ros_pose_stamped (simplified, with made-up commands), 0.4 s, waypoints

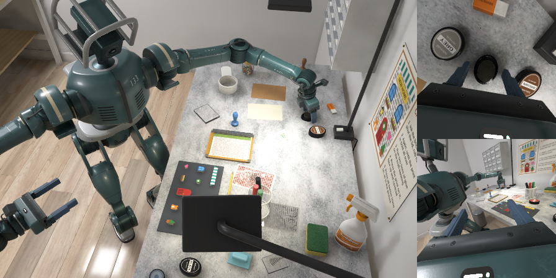R 365 -313 239, -13 99 0, 99 13 0, 90. L 433 694 19, 10 24 -97, 93 -38 0, 72. Base. Camera 1089 -317 1086, -55 40 -73, 60 80 -2
right_pose: {position: {x: 0.3648, y: -0.3135, z: 0.2388}, orientation: {x: -0.465, y: -0.532, z: -0.466, w: 0.533}}
right_gripper: {position: 0.0900}
left_pose: {position: {x: 0.4334, y: 0.6943, z: 0.0193}, orientation: {x: -0.823, y: -0.552, z: -0.110, w: 0.072}}
left_gripper: {position: 0.0722}
base: {forward: 0.0000, left: 0.0000, turn_left: 0.000}

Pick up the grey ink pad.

right_pose: {position: {x: 0.3648, y: -0.3134, z: 0.2390}, orientation: {x: -0.465, y: -0.532, z: -0.466, w: 0.533}}
left_pose: {position: {x: 0.4334, y: 0.6942, z: 0.0122}, orientation: {x: -0.823, y: -0.552, z: -0.110, w: 0.072}}
